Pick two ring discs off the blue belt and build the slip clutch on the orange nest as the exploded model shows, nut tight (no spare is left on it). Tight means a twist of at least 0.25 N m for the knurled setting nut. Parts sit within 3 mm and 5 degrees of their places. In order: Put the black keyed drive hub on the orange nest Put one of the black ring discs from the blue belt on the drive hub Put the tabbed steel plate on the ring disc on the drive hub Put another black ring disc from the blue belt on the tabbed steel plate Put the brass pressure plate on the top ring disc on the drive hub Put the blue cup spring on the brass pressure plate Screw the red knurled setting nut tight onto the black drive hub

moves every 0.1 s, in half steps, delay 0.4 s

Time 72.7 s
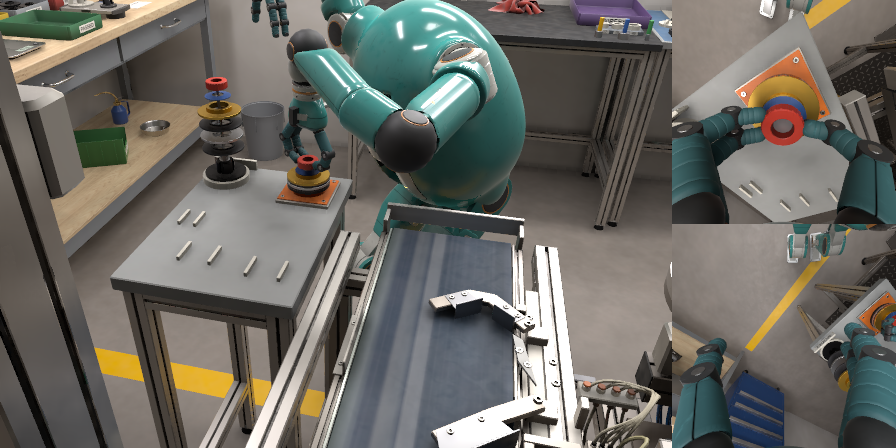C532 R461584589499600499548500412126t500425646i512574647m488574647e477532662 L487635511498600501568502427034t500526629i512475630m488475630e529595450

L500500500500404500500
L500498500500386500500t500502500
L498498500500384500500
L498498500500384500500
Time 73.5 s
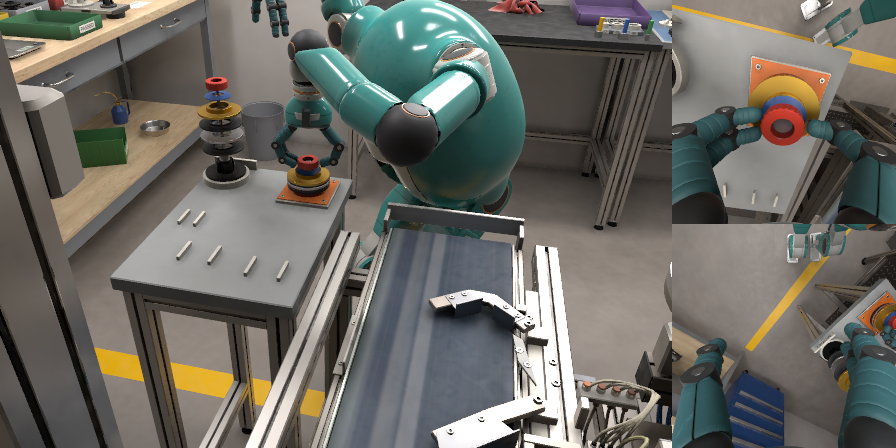C532 R461584589499600499548500412126t500425646i512574647m488574647e477532662 L487635511497600499599503515045t500531629i512470631m488469631e528592450

L500498500500384500500e500488500
L500498500500384500500
L500500500500382500500
L500500500502382500500e504482502
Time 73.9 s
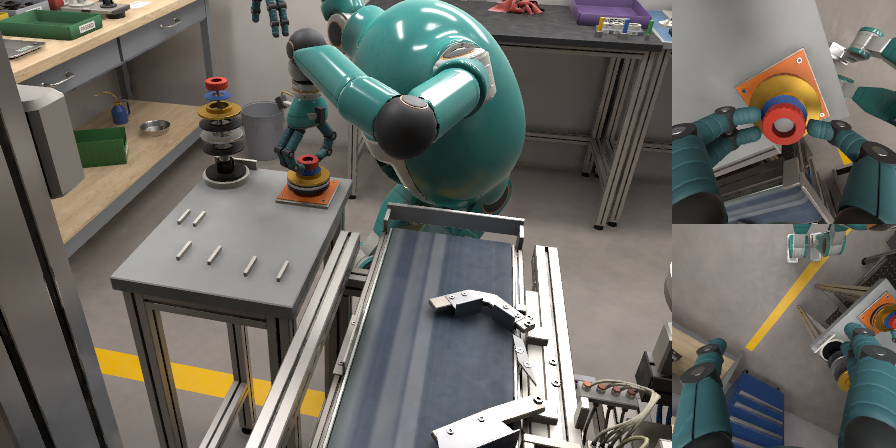C532 R461584589499600500548500412126t500425646i512574647m488574647e477532662 L487635511499600498551502586045t500531629i512470631m488469631e528589450

L500500500500382500500
L500500500500384502500
L498500500500384502500
L498498500500382500500
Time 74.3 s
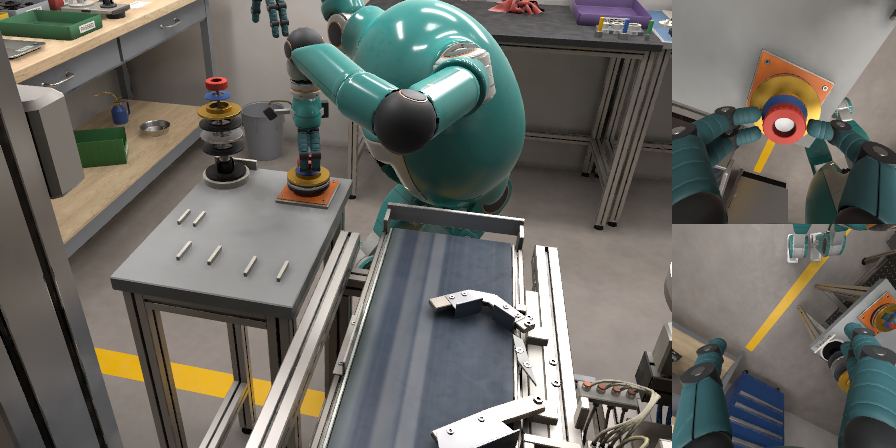C532 R461584589499600500548500412126t500425646i512574647m488574647e477532662 L487635511500600498465502594045t500531629i512470631m488469631e528586451

L500500500500382500500e504482502
L500500500500384500500
L500498500500384500500
L500500500500382500500
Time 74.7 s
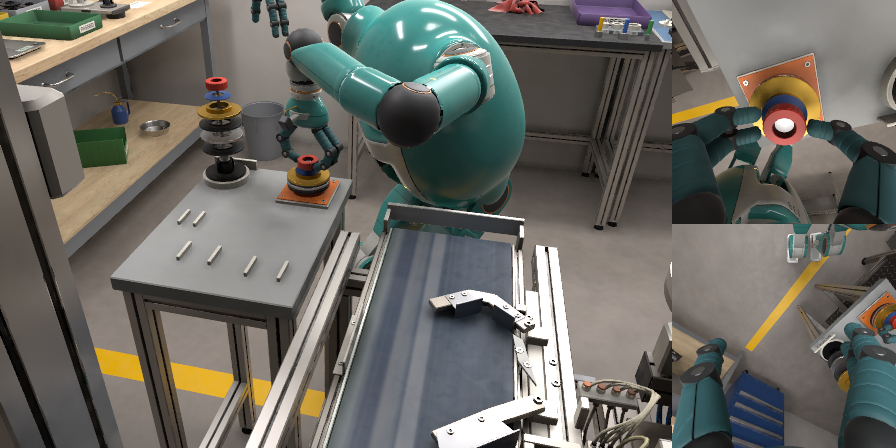C532 R461584589499600500548500412126t500425646i512574647m488574647e477532662 L487635511500600500405500533045t500531629i512470631m488469631e529584450

L500500500498382500500
L500500500498382500500e502482502
L500500500498382500500
L500500500500382500500
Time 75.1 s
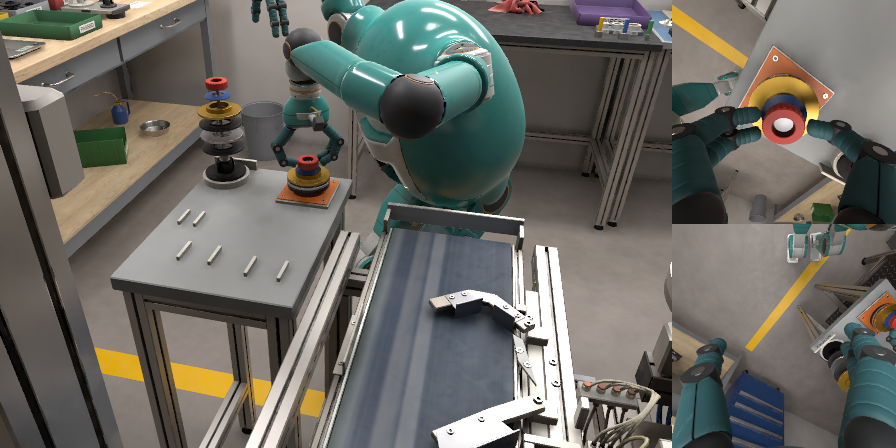C532 R461584589499600500548500412126t500425646i512574647m488574647e477532662 L487635511500600500415500447045t500531629i512470631m488469631e530581450

L500498500500390500500
L500500500500432500500
L500500500
hold
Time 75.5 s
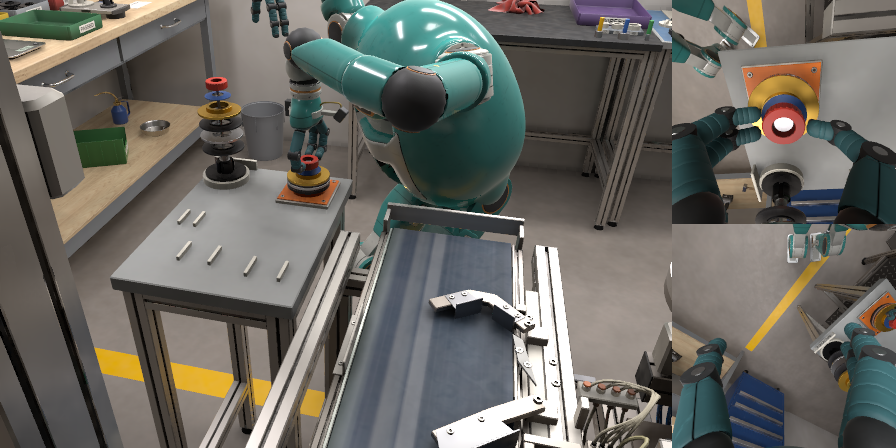C532 R461584589499600500548500412126t500425646i512574647m488574647e477532662 L487635511500600500487500401045t500531629i512470631m488469631e530578451

hold
L500500500500502500500t500493500i500505500m500505500
L500500500500504500500
L500500500500504500500i500505500m500505500
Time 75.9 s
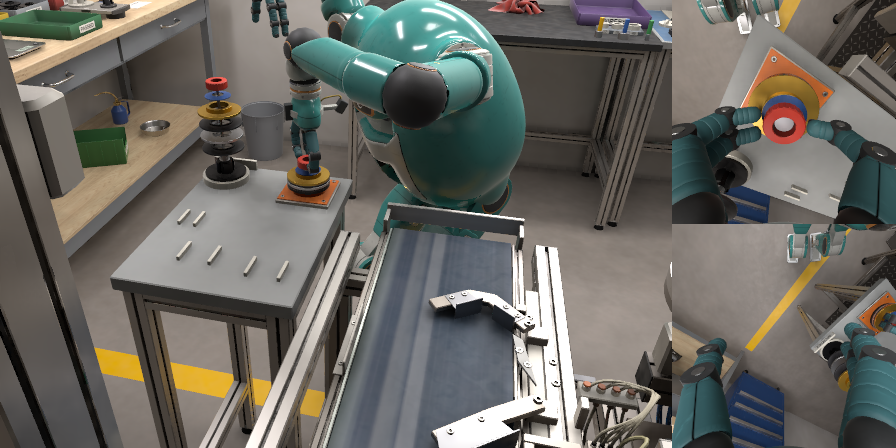C532 R461584589499600499548500412126t500425646i512574647m488574647e477532662 L487635511500600500528500404045t500531629i512470631m488469631e531577451

L500500502500506500500t500502500i500505500m500505500
L500500502500508500500t500502500i500501500m500501500
L500500502500516500500t500495498i500504498m500504498
L500500500500554500500t500488495i500508496m500507496
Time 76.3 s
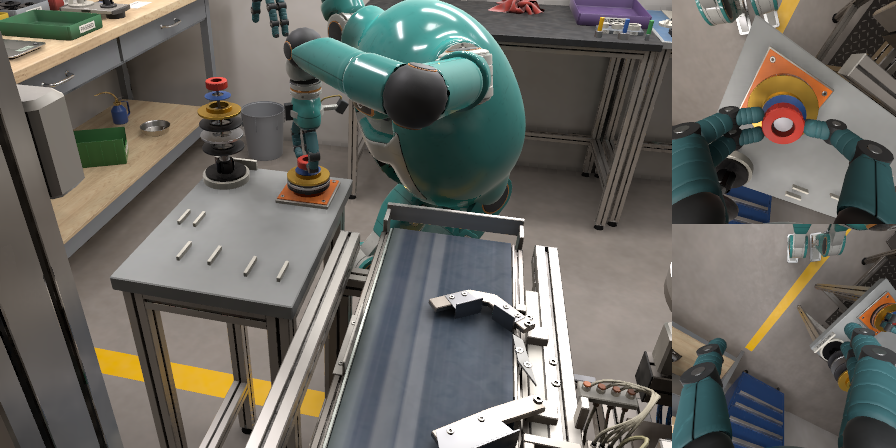C532 R461584589499600500548500412126t500425646i512574647m488574647e477532662 L487635511500600500526500404036t500527630i512474631m488473631e531577451

L500500500500594500500t500484493i500511495m500510495e498504498
L500500500500614500500m500510496
L500500500500618500500t500485494i500512496m500512496
L500500500500618500500
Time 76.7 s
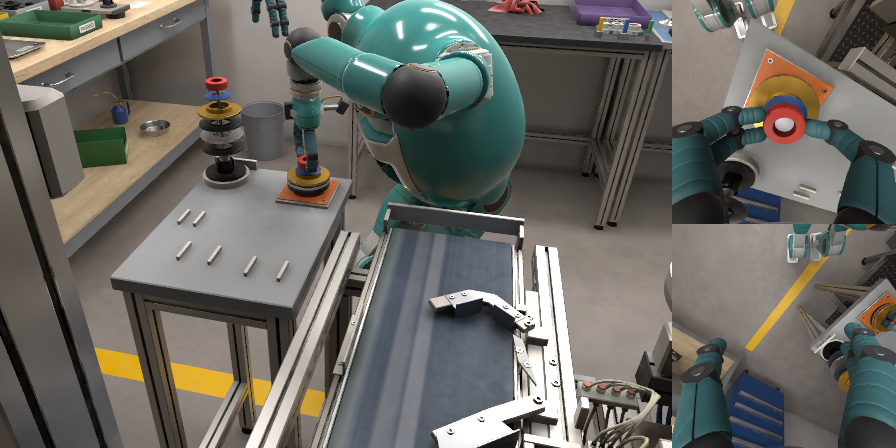C532 R461584589499600500548500412126t500425646i512574647m488574647e477532662 L487635511500600500506500400035t500527629i512476630m488476630e531578451

L500500502500618500500e496508500
L500500502500616500500t500485493i500512495
L500500502500618500500
L500500500500618500500
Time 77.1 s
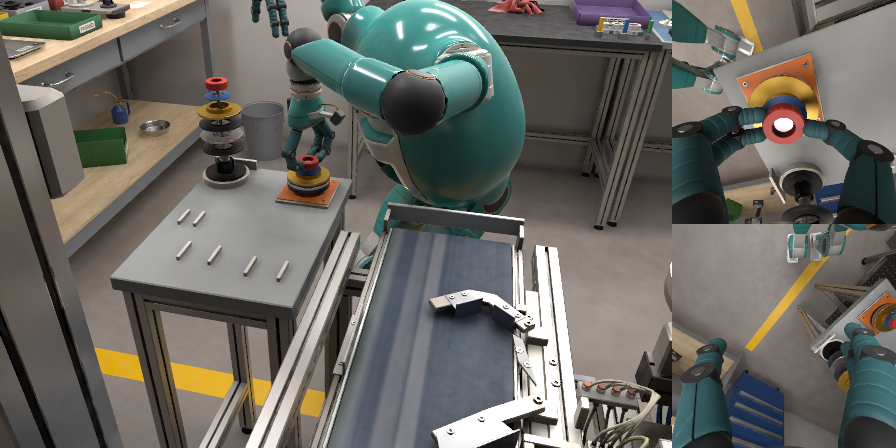C532 R461584589499600499548500412126t500425646i512574647m488574647e477532662 L487635511500600500428500431034t500527629i512475630m488475630e530581450

L500500500500618500500e498506500
L500500500500618500500
L500500500500616500500
L500500500502618500500
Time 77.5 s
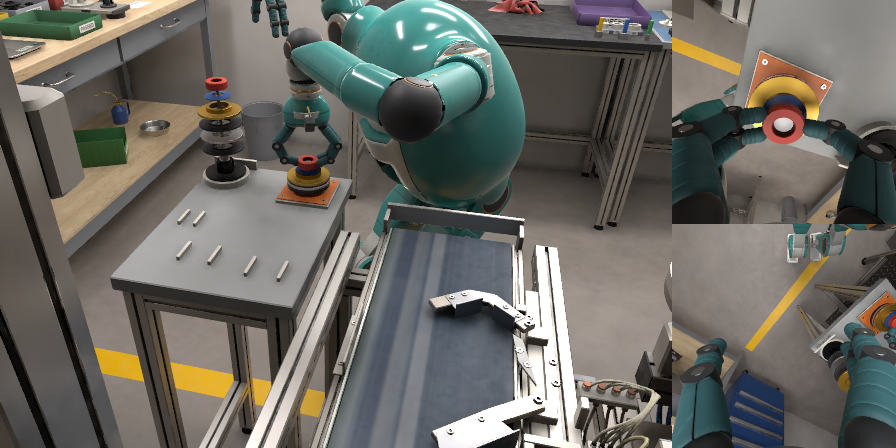C532 R461584589499600500548500412126t500425646i512574647m488574647e477532662 L487635511500600500401500512034t500526629i512476631m488475631e529583450

L500500500502618500500
L500500500500618502500e500506500
L500500500500618502500
L500500500502616500500
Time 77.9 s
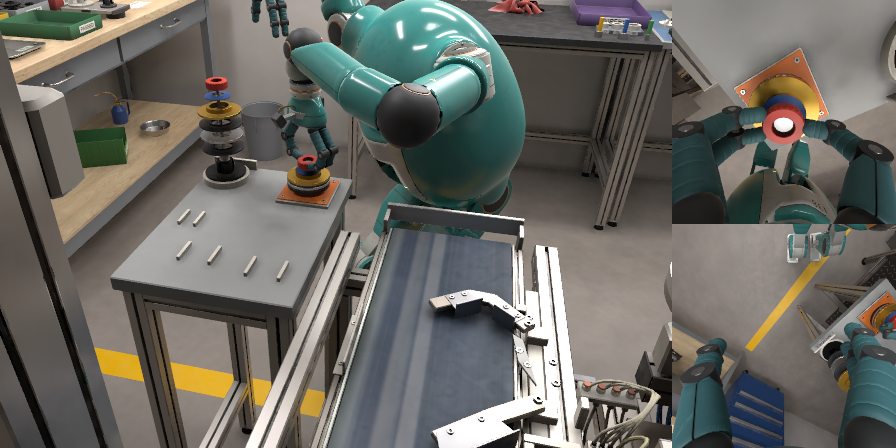C532 R461584589499600500548500412126t500425646i512574647m488574647e477532662 L487635511500600500447500585034t500526629i512475631m488475631e529586450

L500500500502616498500
L498500502500618500500
L498500502500618500500e498510498
L498500500502618500500
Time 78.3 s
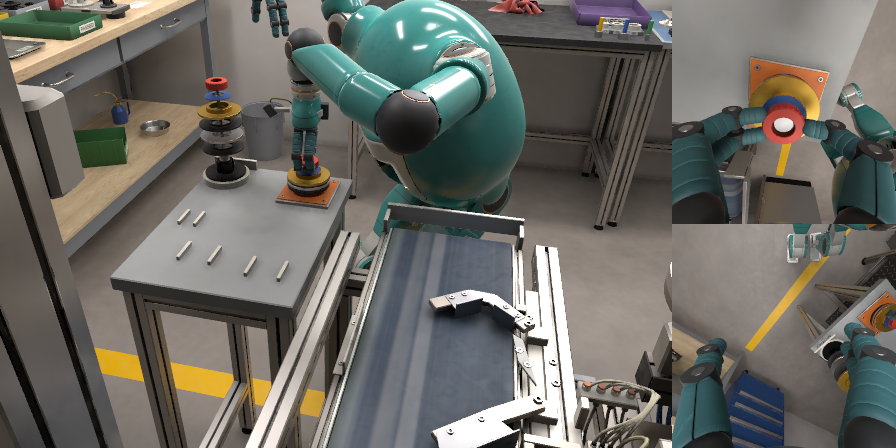C532 R461584589499600499548500412126t500425646i512574647m488574647e477532662 L487635511499600500531500595034t500526629i512475631m488475631e528588450

L498500500502618500500
L498500502500618500500
L498500502500618500500e494510503
L498500502500618498500
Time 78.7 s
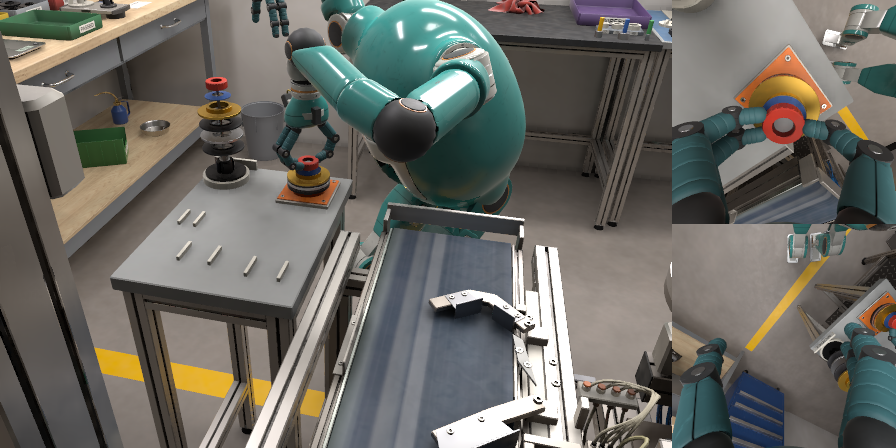C532 R461584589499600500548500412126t500425646i512574647m488574647e477532662 L487635511499600500593501536034t500526629i512476631m488475631e528591450

L498500502500610498500
L498500502500568500500
L498500502500524500500
hold
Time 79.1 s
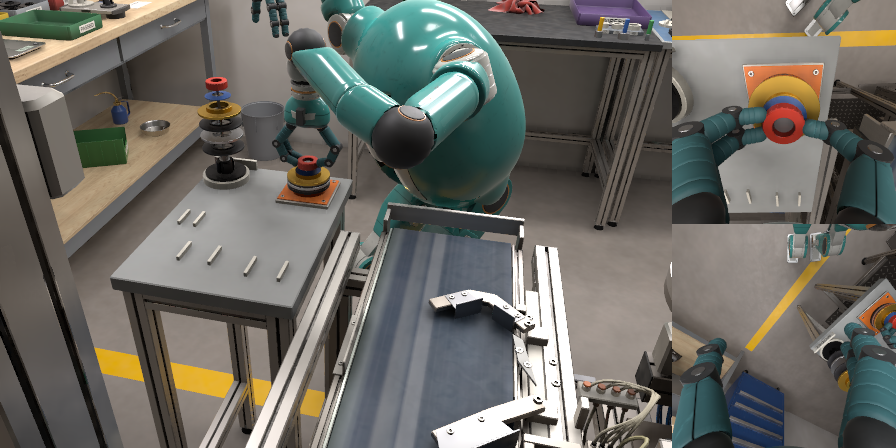C532 R461584589499600500548500412126t500425646i512574647m488574647e477532662 L487635511499600500587500450034t500527629i512476631m488476631e527594451

hold
Lt500489495i500509496m500509496
L498500502500496500500t500496499i500503499m500503499
L498500502500492500500t500501500i500499500m500499500
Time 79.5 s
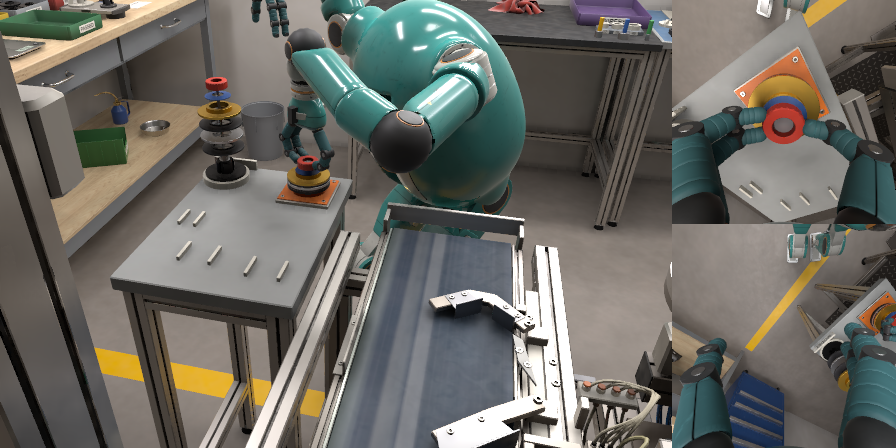C532 R461584589499600499548500412126t500425646i512574647m488574647e477532662 L487635511500600500568500426034t500527629i512476631m488476631e527595451

L498500502500482500500t500502500i500498500m500498500e500492500
L498500502500444500500t500503500i500496500m500496500
L500500500500404500500t500504501i500495500m500495500
L500500500500386500500t500503500
L500500500500384500500t500502499e504482500
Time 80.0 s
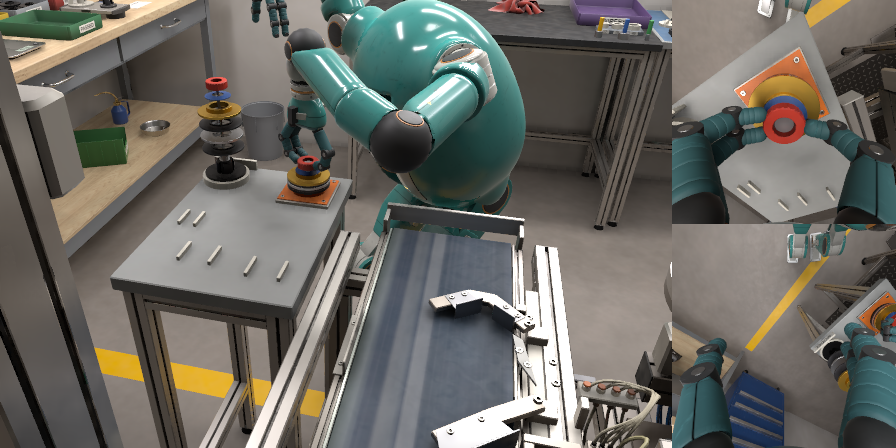C532 R461584589499600500548500412126t500425646i512574647m488574647e477532662 L487635511499600500572500431037t500529630i512475631m488475631e527595451

L500500500500382500500t500500499
L500500500500382500500t500499500
L502500500500384500500
L500500500500384500500
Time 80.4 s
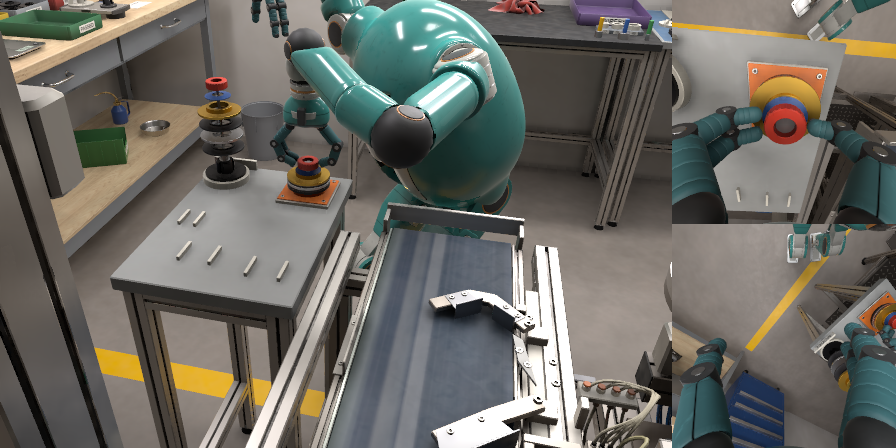C532 R461584589499600500548500412126t500425646i512574647m488574647e477532662 L487635511500600500600500502046t500533630i512470631m488470631e527592451

L500500500500382500500e504482500
L500500500500382500500
L500500500500382500500
L500500500500382500500
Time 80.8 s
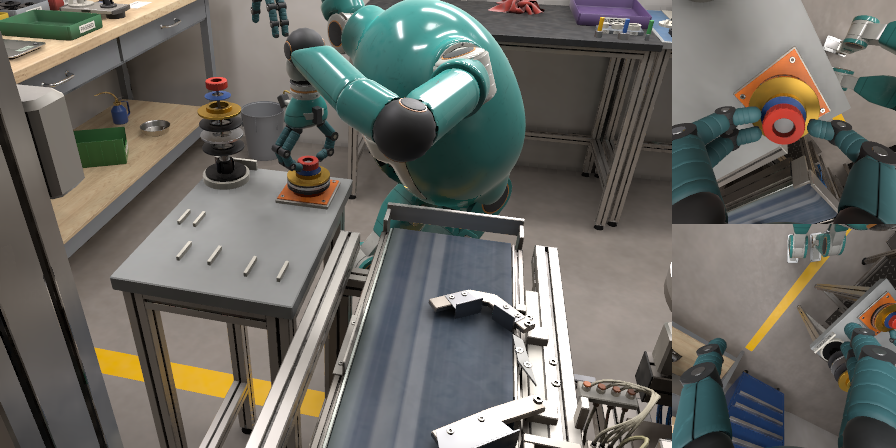C532 R461584589499600500548500412126t500425646i512574647m488574647e477531662 L487635511500600500561500579045t500532630i512470631m488470631e528590450

L500498500500382500500
L500500500500384500500e504482500
L500500500500384500500
L500500500498382500500
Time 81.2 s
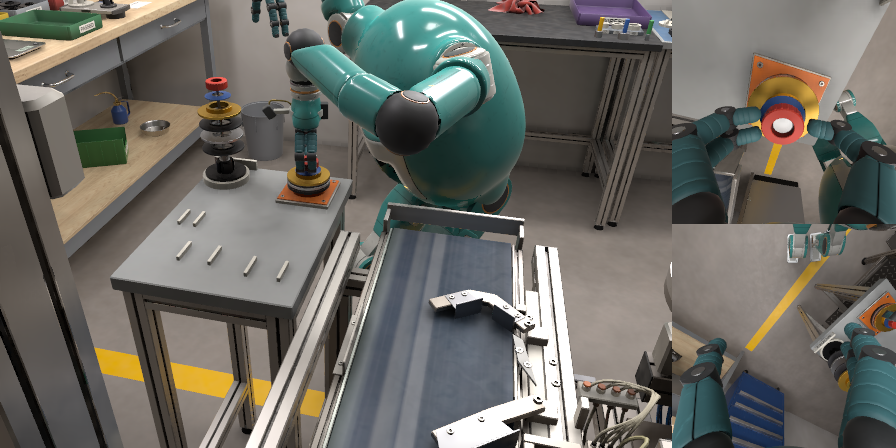C532 R461584589499600500548500412126t500425646i512574647m488574647e477531662 L487635511500600500477500597045t500532630i512470631m488470631e529587450

L500500500498382500500
L500500500500382500500
L500500498500382500500e508484497
L500500498500382500500
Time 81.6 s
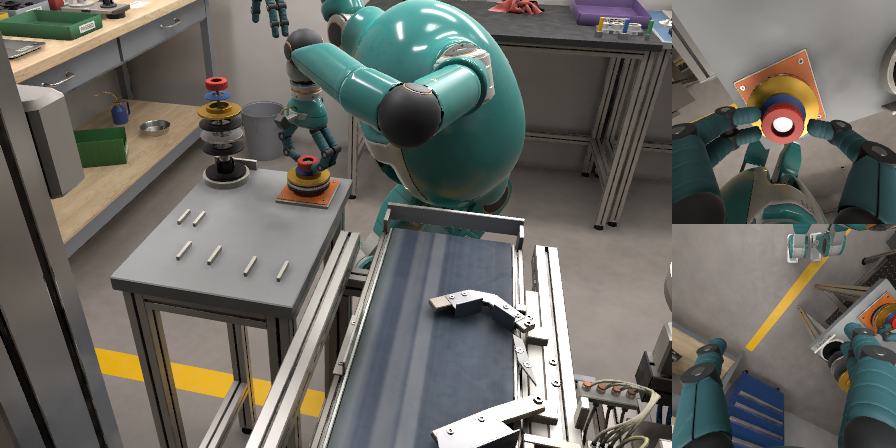C532 R461584589499600499548500412126t500425646i512574647m488574647e477532662 L487635511499600500410500544045t500532630i512470631m488470631e529584450

L500500500500382500500
L500500502500382500500
L500500500500382500500e502486502
L500500500500382500500
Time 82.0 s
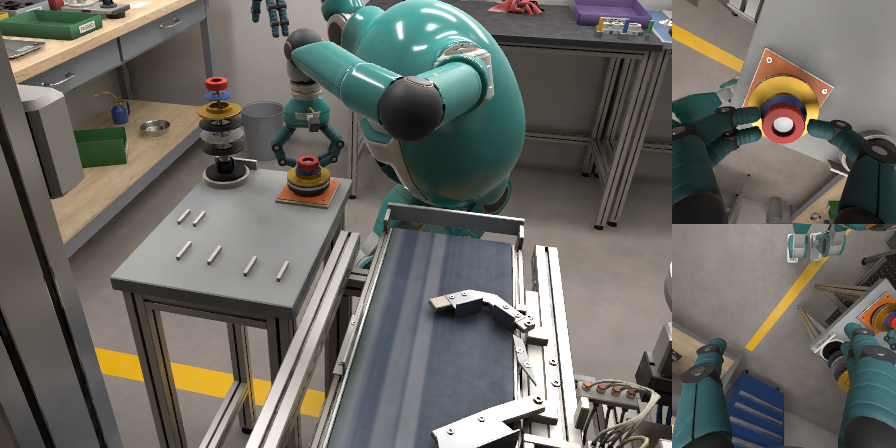C532 R461584589499600499548500412126t500425646i512574647m488574647e477532662 L487635511499600500409499458045t500532630i512470631m488470631e530581450

L502500500500384500500
L500498500500392500500
L500500500500432500500
Le502490502
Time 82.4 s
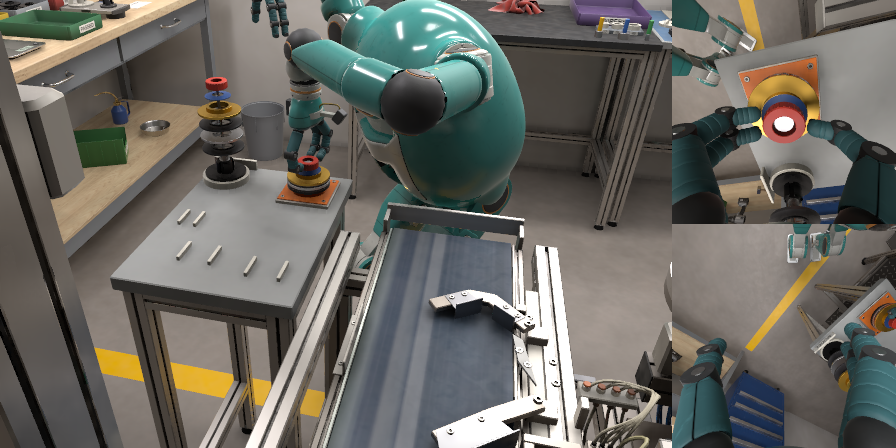C532 R461584589499600500548500412126t500425646i512574647m488574647e477532662 L487635511500600500475500403045t500532630i512470631m488470631e530579451

L500500500500496500500
hold
hold
L500500500500504500500t500494500i500504500m500504500
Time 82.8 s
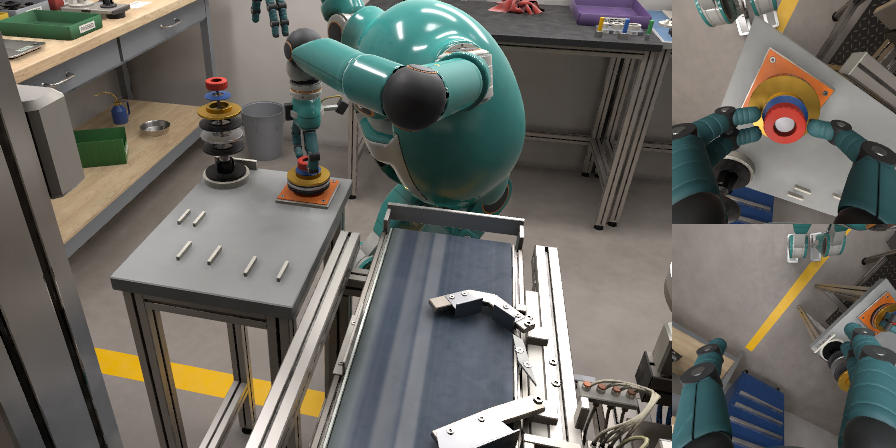C532 R461584589499600499548500412126t500425646i512574647m488574647e477532662 L487635511500600500527500404045t500532630i512470631m488470631e531577451

Li500505500m500505500
L500500500500504500500t500494500i500505500m500505500
L500500500500506500500t500501500i500505500m500505500
L500500502500508500500i500502500m500505500
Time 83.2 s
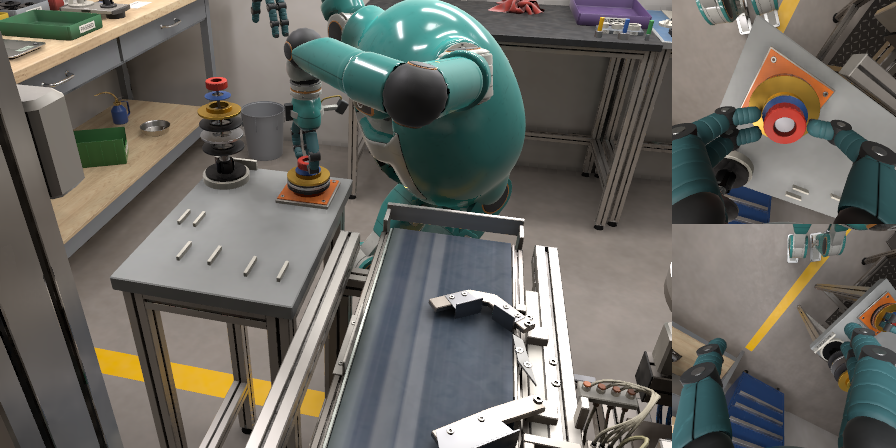C532 R461584589499600500548500412126t500425646i512574647m488574647e477532662 L487635511500600500526500404043t500531630i512470631m488470631e531577451

L500500502500516500500t500496497i500504498m500504498
L500500500500554500500t500488495i500507497m500507497
L500500498500594500500t500487495i500508497
L500500500500612500500t500490496i500507497
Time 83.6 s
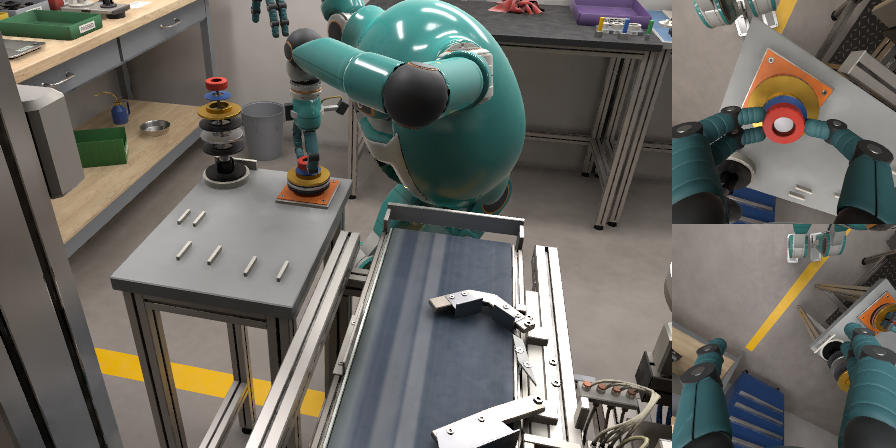C532 R461584589499600500548500412126t500425646i512574647m488574647e477532662 L487635511500600500522500403037t500529630i512475631m488476631e531577451

L498500500500616500500t500488495i500510496m500509496
L498500500500618500500t500487495i500511496m500511496e496510500
L500500500500618500500t500485494i500512495m500512495
L500500502500618500500t500485493i500513495
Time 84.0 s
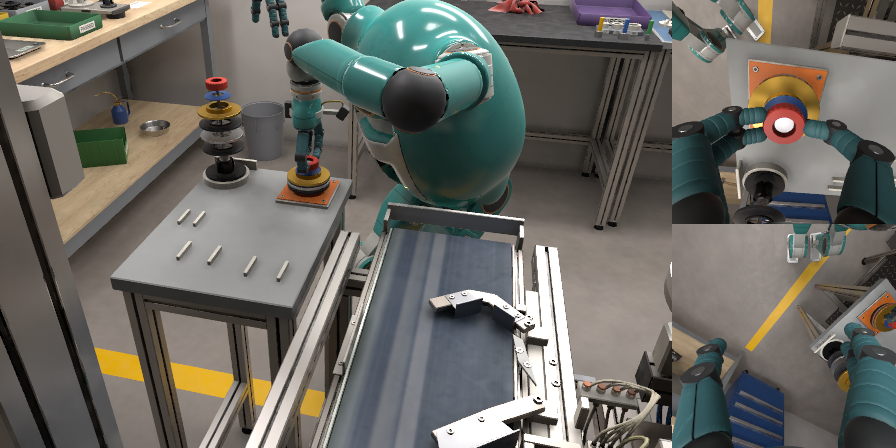C532 R461584589499600500548500412126t500425646i512574647m488574647e477532662 L487635511500600500464500407034t500527629i512476630m488476631e530580451

L500500502500618500500m500513494e496510500
L500500502500616500500
L500500502500618500500
L498500502500618500500e496508500
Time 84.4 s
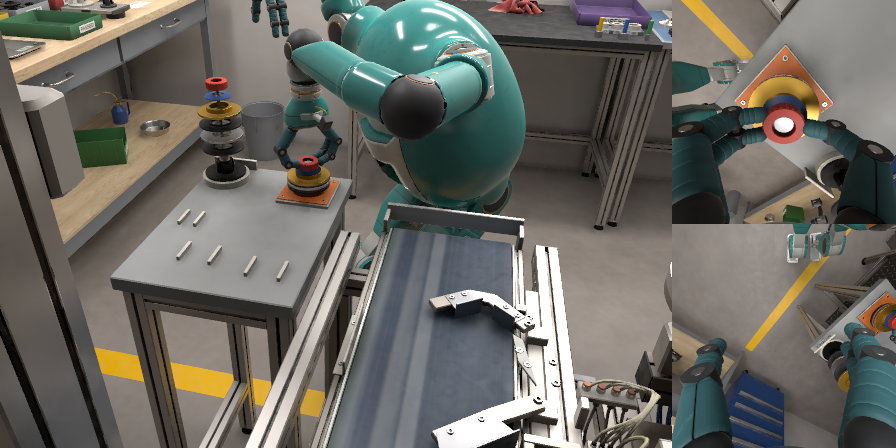C532 R461584589499600499548500412126t500425646i512574647m488574647e477532662 L487635511500600500405500470034t500527629i512476630m488476631e530583450

L500500502502618500500
L500500502502616500500
L500500502500616500500
L500500502500618502500e498510500
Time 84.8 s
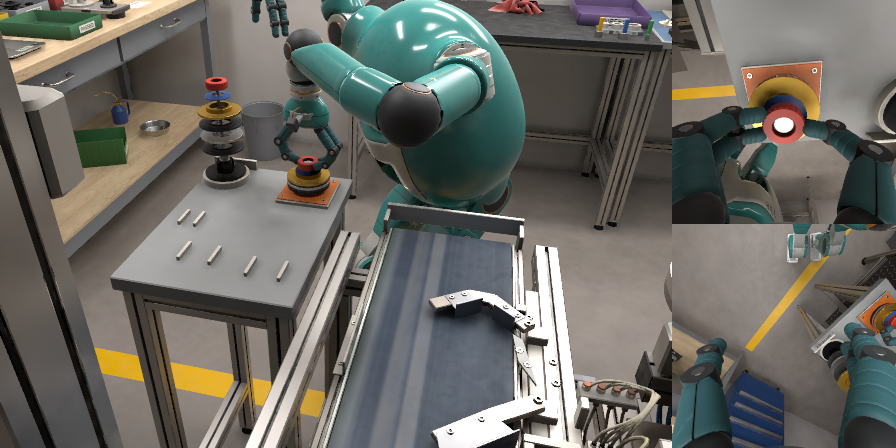C532 R461584589499600500548500412126t500425646i512574647m488574647e477532662 L487635511500600499416500554034t500527629i512476630m488476631e529585450

L500500502502618500500
L498500500502616500500
L498500502502618500500e500506500
L500500502500618500500
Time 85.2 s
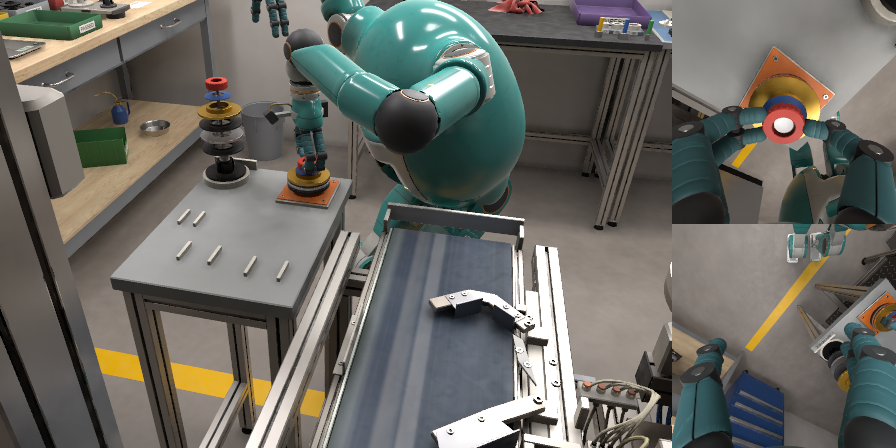C532 R461584589499600500548500412126t500425646i512574647m488574647e477532662 L487636511500600499489501599034t500527629i512476630m488476631e528588450

L498500502500616500500
L498500500502616498500
L498500500502618500500
L498500502500618500500e498506500
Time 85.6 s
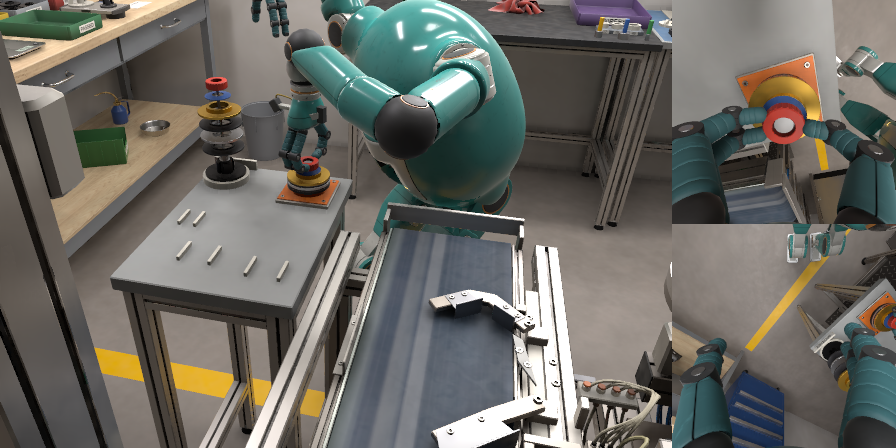C532 R461584589499600499548500412126t500425646i512574647m488574647e477532662 L487636511499600499570501571034t500527629i512476630m488476631e528589450

L498500502500616500500
L498500502500616498500
L498500502500610498500
L498498502500568500500
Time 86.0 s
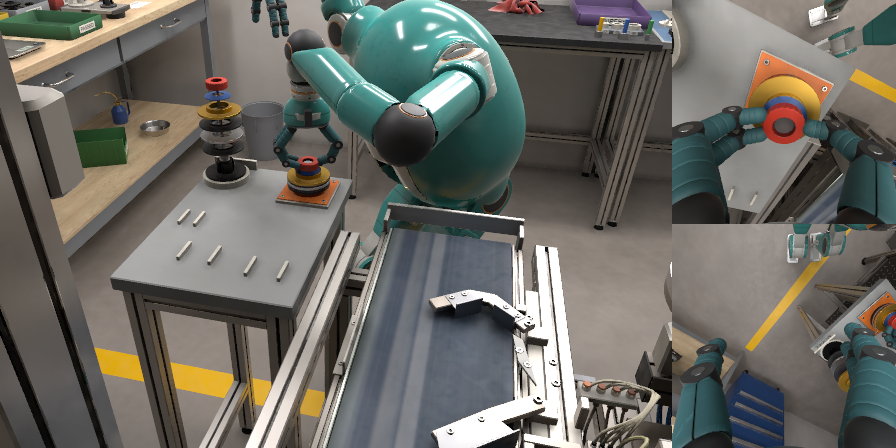C532 R461584589499600500548500412126t500425646i512574647m488574647e477532662 L487636511499600500600501491034t500527629i512476630m488476631e528592450

L500498500500524500500
hold
hold
L498498502500496500500t500489495i500510496m500510495
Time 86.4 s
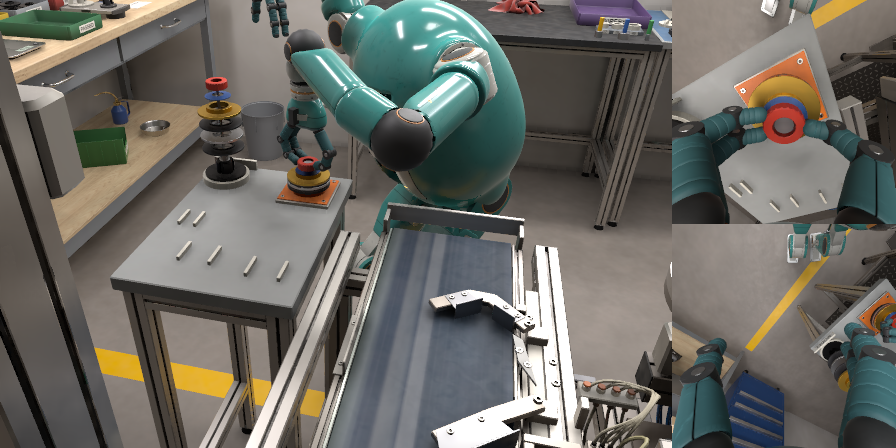C532 R461584589499600500548500412126t500425646i512574647m488574647e477531662 L487636511500600500569500427034t500527629i512476630m488476631e527595451

Lt500496499i500503499m500504499
L498498502500494500500t500501500i500499500m500499500
L500500500498484500500t500502500i500498500m500498500
L500500500498444500500t500503500i500496500m500496500
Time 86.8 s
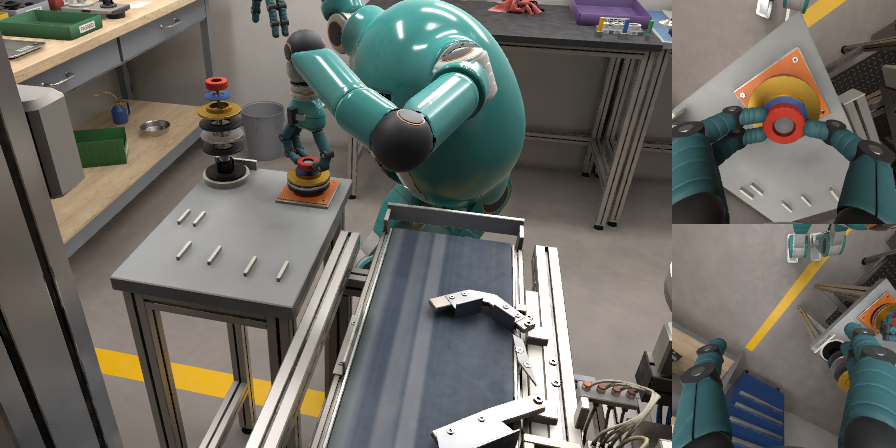C532 R461584589499600500548500412126t500425646i512574647m488574647e477531662 L487636511500600500568500426034t500527629i512476631m488476631e527595451

L500500500500404500500t500504500i500495500m500495500
L500500500500386500500i500495500e504484498
L500500500500382500500t500501500i500497500
L500500500500382500500
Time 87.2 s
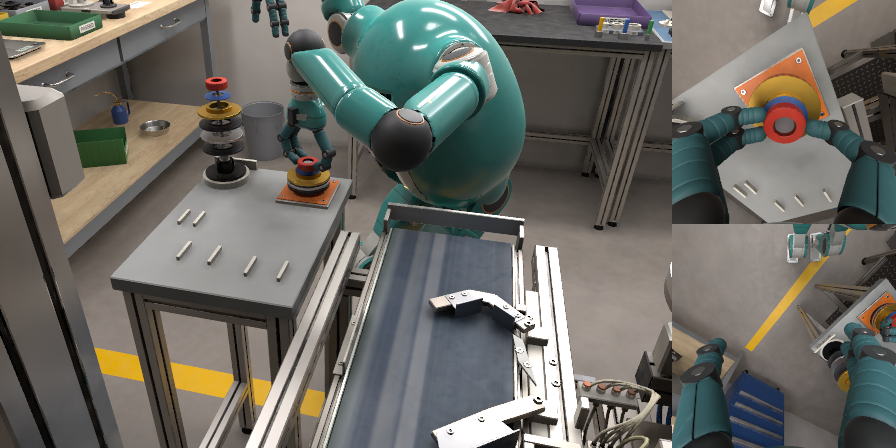C532 R461584589499600499548500412126t500425646i512574647m488574647e477531662 L487636511499600500581500441039t500530630i512474631m488474631e527594451

L500500500500382500500t500499500
L500500500500382500500e504482500
L500500500500382500500
L500500500500382500500
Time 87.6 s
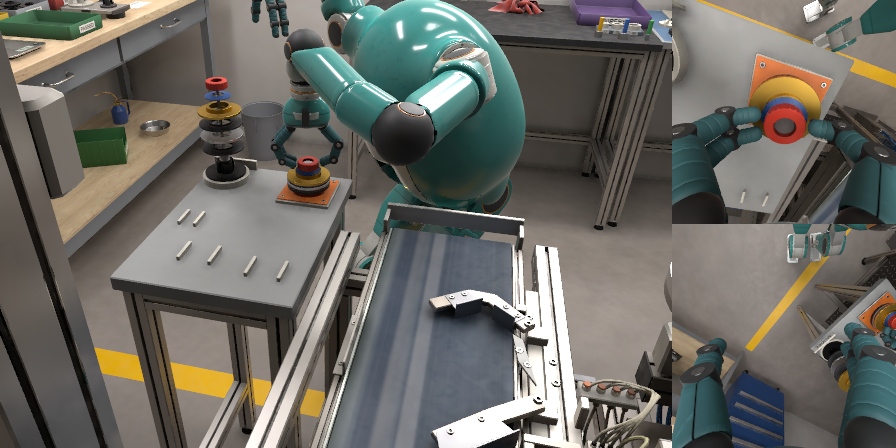C532 R461584589499600500548500412126t500425646i512574647m488574647e477532662 L487636511500600500597500524046t500533630i512470631m488470631e527592450

L500500500500382500500
L500500500500382500500
L500500500500382500500e504484500
L500500500498384500500
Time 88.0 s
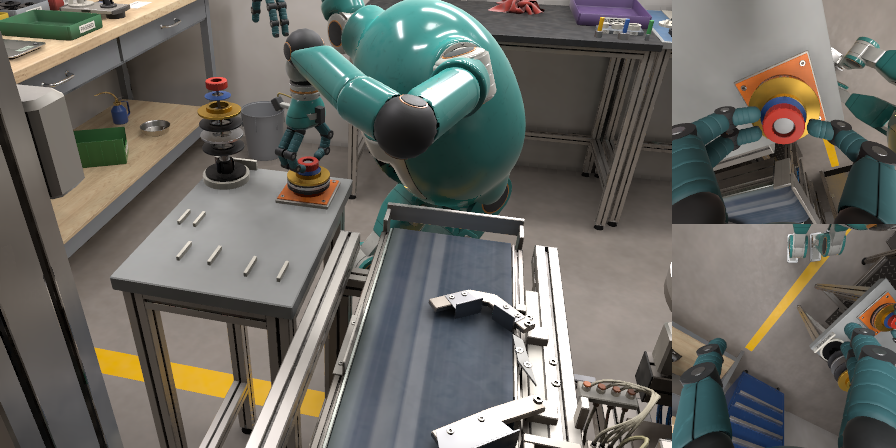C532 R461584589499600500548500412126t500425646i512574647m488574647e477531662 L487636511500600500542500591045t500532630i512470631m488470631e528589450

L502500500498384500500
L500500500500384500500
L500500500500382500500e506486497
L500500500500382500500
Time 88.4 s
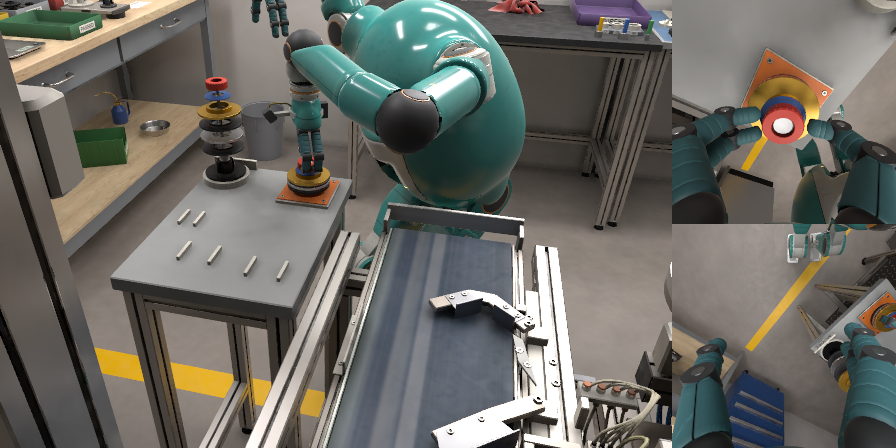C532 R461584589499600500548500412126t500425646i512574647m488574647e477532662 L487636511500600500456500590045t500532630i512469631m488470631e529586450

L500500500500382500500
L500500500500382500500
L500500500498382500500e500486502
L500500500498382500500
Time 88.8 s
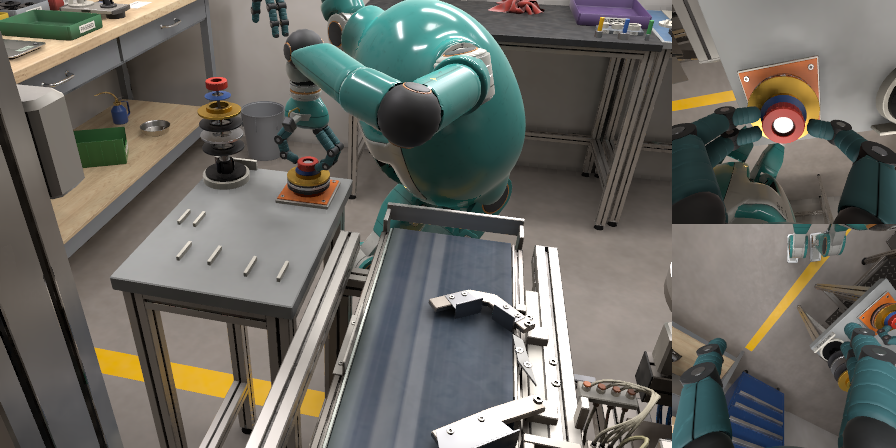C532 R461584589499600500548500412126t500425646i512574647m488574647e477532662 L487636511500600500403500523045t500532630i512469631m488470631e529584450

L500498500500384500500
L500500500500384500500e504486500
L500500500500382500500
L500500500500382500500
